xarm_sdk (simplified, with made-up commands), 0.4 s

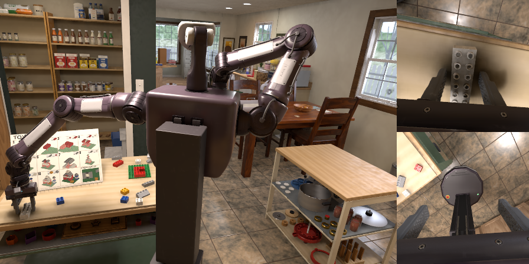R 306 -34 446, 0 0 -100, 0 -100 0, 110. L -9 745 29, 0 -1 -100, -58 82 0, 50. Base. Camera -807 -198 789, 92 20 -33, 23 -97 5
right.set_servo_cartesian([305.8, -33.5, 446.3, 179.9, 0.1, 0.0])
right.set_gripper_position(850)
left.set_servo_cartesian([-9.3, 745.4, 29.3, -179.8, -0.3, -144.8])
left.set_gripper_position(390)
base.move(0.0, 0.0, 0.0)

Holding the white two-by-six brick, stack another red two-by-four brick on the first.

right.set_servo_cartesian([306.0, -33.6, 446.8, 179.9, 0.2, 0.0])
left.set_servo_cartesian([-8.8, 745.3, 29.9, -179.8, 0.1, -144.8])
left.set_gripper_position(0)
